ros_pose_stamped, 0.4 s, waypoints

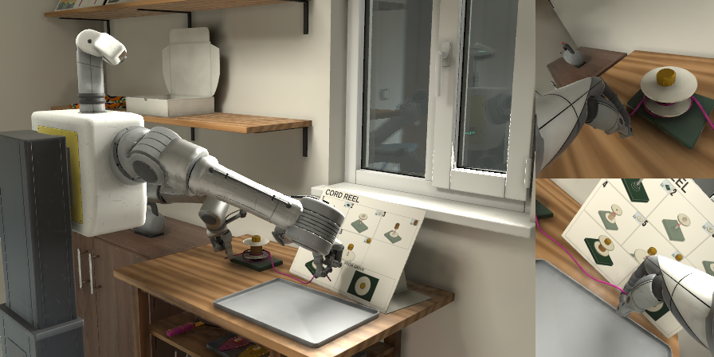R 602 -286 66, 0 0 -100, 100 9 0, 0, tips 19 45 122, 20 55 123, 7 48 67, -11 47 60. L 572 108 35, 26 -12 -96, -44 -90 0, 0, tips 19 -45 123, 20 -56 124, 7 -49 68, -11 -47 60. Base. Camera -669 -1404 673, 67 72 -19, 73 -68 -1
right_pose: {position: {x: 0.6016, y: -0.2859, z: 0.0656}, orientation: {x: 0.674, y: 0.739, z: -0.001, w: 0.000}}
right_gripper: {position: 0.0000}
right_thumb: {thumb_x: 0.0187, thumb_y: 0.0447, thumb_z: 0.1223}
right_index: {index_x: 0.0199, index_y: 0.0552, index_z: 0.1233}
right_middle: {middle_x: 0.0072, middle_y: 0.0484, middle_z: 0.0675}
right_ring: {ring_x: -0.0107, ring_y: 0.0471, ring_z: 0.0602}
left_pose: {position: {x: 0.5724, y: 0.1078, z: 0.0347}, orientation: {x: 0.964, y: -0.224, z: 0.141, w: 0.031}}
left_gripper: {position: 0.0000}
left_thumb: {thumb_x: 0.0187, thumb_y: -0.0449, thumb_z: 0.1225}
left_index: {index_x: 0.0196, index_y: -0.0558, index_z: 0.1241}
left_middle: {middle_x: 0.0074, middle_y: -0.0486, middle_z: 0.0680}
left_ring: {ring_x: -0.0107, ring_y: -0.0469, ring_z: 0.0602}
base: {forward: 0.0000, left: 0.0000, turn_left: 0.000}

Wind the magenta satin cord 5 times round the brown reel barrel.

right_pose: {position: {x: 0.6018, y: -0.2863, z: 0.0654}, orientation: {x: 0.673, y: 0.739, z: -0.001, w: 0.000}}
right_thumb: {thumb_x: 0.0202, thumb_y: 0.0593, thumb_z: 0.1161}
right_index: {index_x: 0.0224, index_y: 0.0424, index_z: 0.1159}
right_middle: {middle_x: 0.0071, middle_y: 0.0484, middle_z: 0.0674}
left_pose: {position: {x: 0.5701, y: 0.0847, z: 0.0351}, orientation: {x: 0.972, y: -0.174, z: 0.153, w: 0.023}}
left_thumb: {thumb_x: 0.0205, thumb_y: -0.0591, thumb_z: 0.1157}
left_index: {index_x: 0.0226, index_y: -0.0417, index_z: 0.1157}
left_middle: {middle_x: 0.0074, middle_y: -0.0487, middle_z: 0.0681}
left_ring: {ring_x: -0.0107, ring_y: -0.0462, ring_z: 0.0603}
base: {forward: 0.0000, left: -0.0001, turn_left: 0.000}
